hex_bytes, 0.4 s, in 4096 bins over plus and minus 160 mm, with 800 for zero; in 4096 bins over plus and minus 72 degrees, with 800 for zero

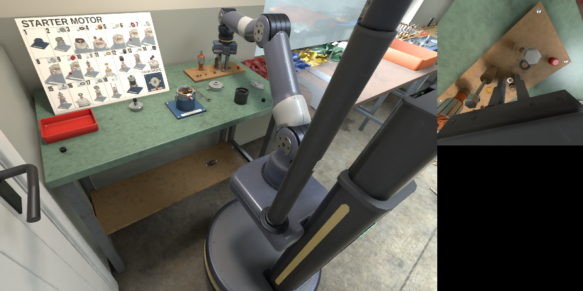R 63 475 1078, 0 100 -1, 98 0 18, 23. Base. Camera 1353, 6 69 72, 100 -9 0

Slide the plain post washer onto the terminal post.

80180582D800800800EDC800800800
